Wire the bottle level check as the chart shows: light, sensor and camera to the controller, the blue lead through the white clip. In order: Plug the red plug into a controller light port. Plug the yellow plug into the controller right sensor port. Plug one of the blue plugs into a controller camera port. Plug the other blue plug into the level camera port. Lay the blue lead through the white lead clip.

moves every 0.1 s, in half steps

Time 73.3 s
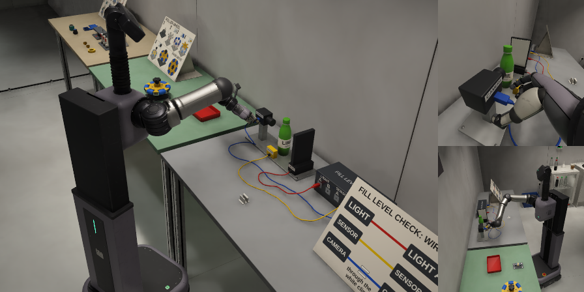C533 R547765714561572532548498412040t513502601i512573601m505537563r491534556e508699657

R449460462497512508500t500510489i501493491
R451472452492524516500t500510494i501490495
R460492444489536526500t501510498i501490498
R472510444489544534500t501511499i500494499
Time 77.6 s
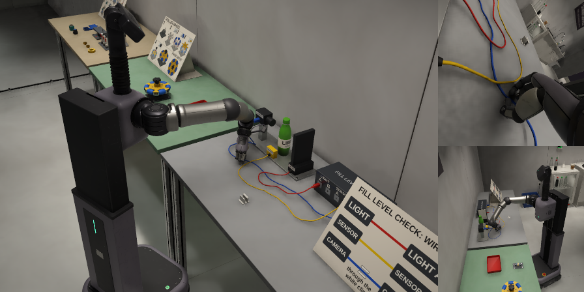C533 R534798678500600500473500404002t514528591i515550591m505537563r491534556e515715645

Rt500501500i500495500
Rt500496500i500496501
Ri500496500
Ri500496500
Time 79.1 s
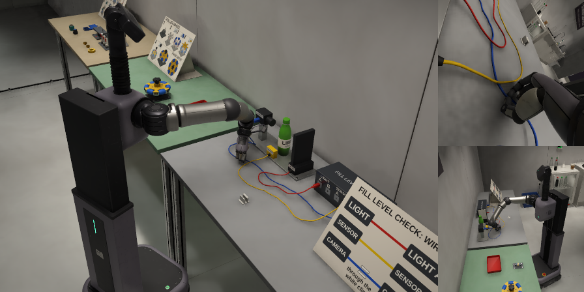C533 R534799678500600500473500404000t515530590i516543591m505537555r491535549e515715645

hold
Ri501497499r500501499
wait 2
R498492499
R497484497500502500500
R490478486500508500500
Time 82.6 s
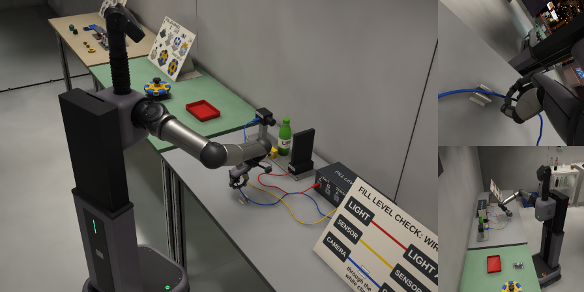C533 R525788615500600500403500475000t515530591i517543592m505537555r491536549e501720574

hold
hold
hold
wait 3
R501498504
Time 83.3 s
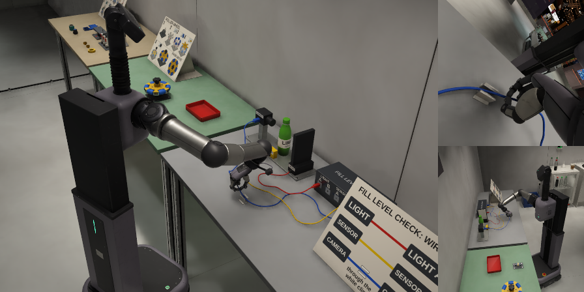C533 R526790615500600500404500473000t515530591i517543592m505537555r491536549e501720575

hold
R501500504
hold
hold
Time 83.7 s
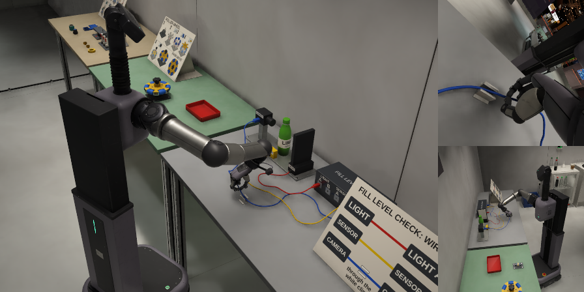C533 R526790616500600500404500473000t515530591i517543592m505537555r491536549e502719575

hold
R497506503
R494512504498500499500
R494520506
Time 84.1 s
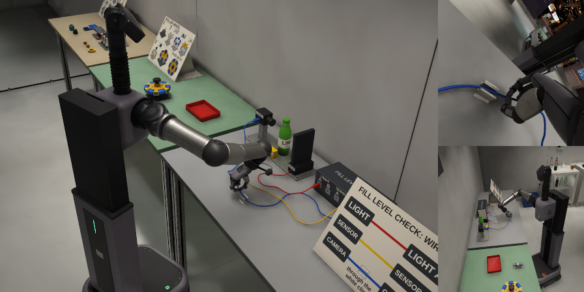C533 R526791616500600500404500473000t515530591i517543592m505537555r491536549e502719575

R494524506498498499500
R496526507500494500500
R497526508500490500500
R497524509500486500500
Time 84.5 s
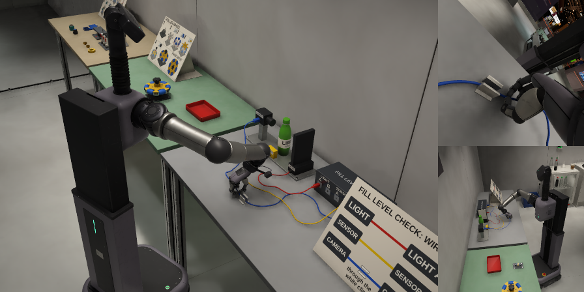C533 R525796617500600500405500470000t515530591i517543592m505537555r491536549e504718578

R496518513500484500500
R492512516501484498500
R492506516501486498500
R494502513500490500500
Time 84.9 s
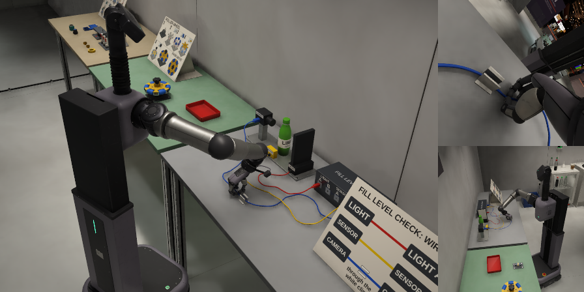C533 R525798619500600500407500463000t515530590i517543592m505537555r491536549e507716581

R496500507500494500500
hold
hold
hold
Rt500502499i499499499m500500501r500499501
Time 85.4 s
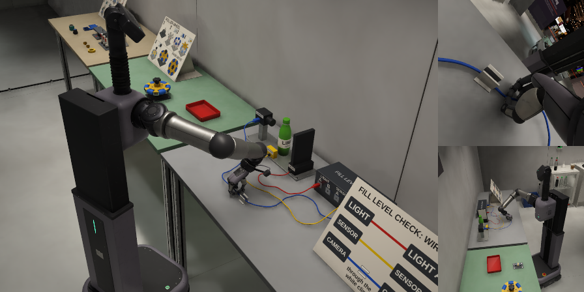C533 R524798620500600500408500460000t515530590i517543592m505537555r491536549e507716582

Rt499495501i498507500m500500504r500499503
Rt499488501i497517500m500499506r500498505
Rt499486501i498518500m500500505r500499505
Rt500489501m500500504
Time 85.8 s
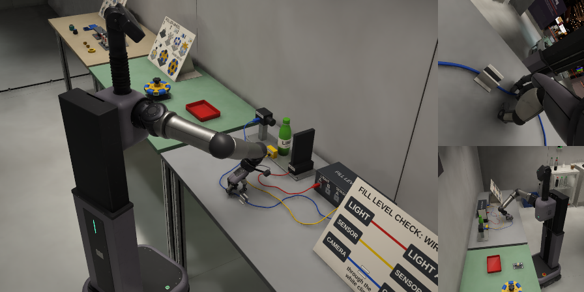C533 R524798620500600500408500460017t514519591i514560592m505536561r491534554e507716582

Rt500494500r500500502
Rt500498499i500502500
hold
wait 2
R490496499t499493501i499508502
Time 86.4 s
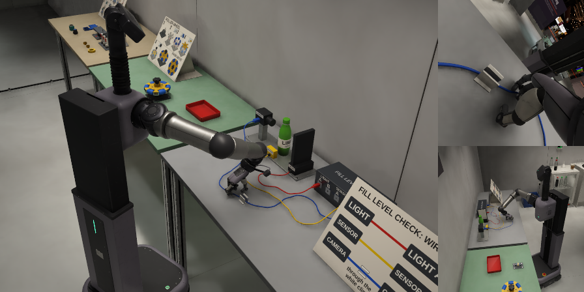C533 R524798620500600500408500460022t514515591i514564592m505536563r491534556e507716582

R483490494t499488508i499516511
R481470494t499485512i499513512
R480452496i500510510
R470438503496498499500i500509504
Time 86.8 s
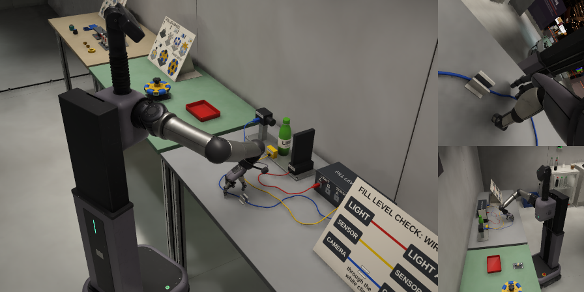C533 R522794619500600500408500460044t512500602i512579604m505536563r491534556e504718578

R453422509492494497500i500503501
R427424518487488494500t500499501i500500499
R408432522485484493500
R401444524484482492500
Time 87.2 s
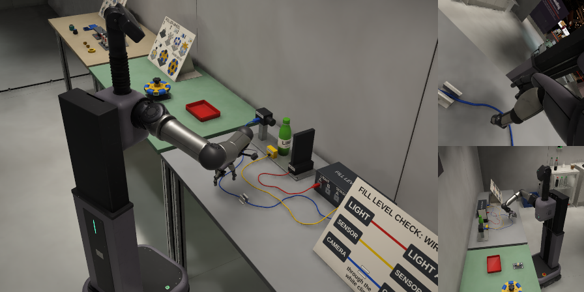C533 R510781621504600494411500454047t512498604i513580604m505536563r491534556e500721573

R402450522485484493500
R413458520485486493500
R427464518489488494500
R442474515491490495500
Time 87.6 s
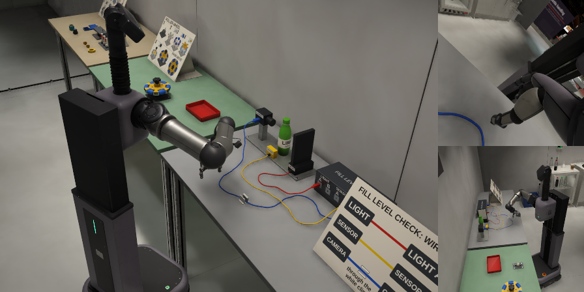C533 R497775624509599487415501447048t512498604i513581604m505536563r491534556e500720573

R458480511
R473488506496496499500
hold
hold
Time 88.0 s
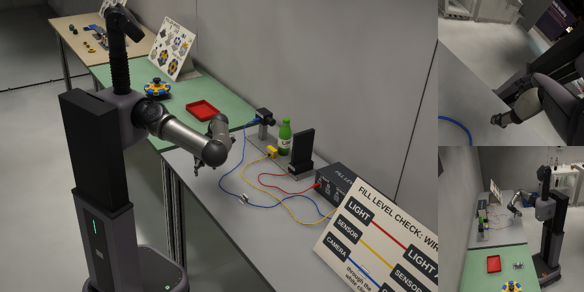C533 R493773625510598485416501445048t512498604i513581604m505536563r491534556e502719575

hold
hold
hold
hold
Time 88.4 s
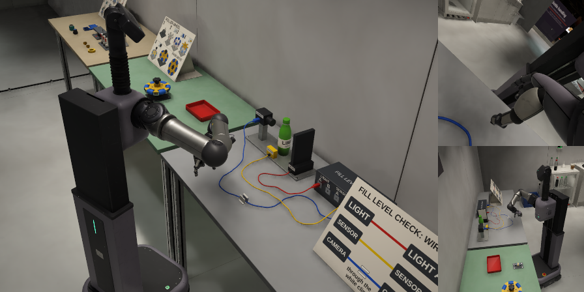C533 R493773625510598485416500445048t512498604i513581604m505536563r491534556e502719575

hold
hold
hold
hold
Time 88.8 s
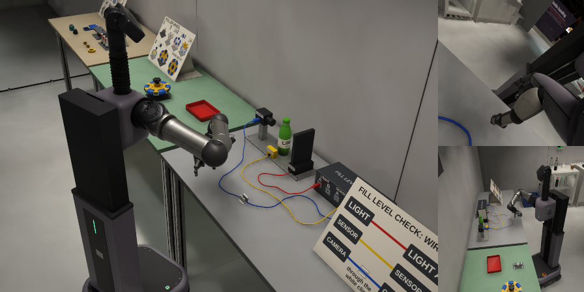C533 R493773625510598485416500445048t512498604i513581604m505536563r491534556e502719575

done
